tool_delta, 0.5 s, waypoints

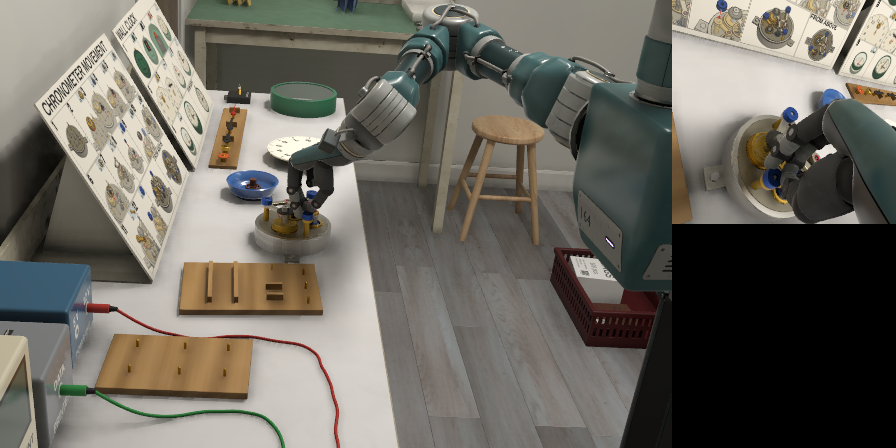R -4 550 1212, -4 100 4, -80 -6 60, 0, tips 6 46 118, 25 55 126, 6 52 124, -10 43 56, -22 42 51. Camera 623, 3 43 90, 100 -8 0

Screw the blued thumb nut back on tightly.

R503497502500499502528t510475507i499511499m500514501r500498508l501498507
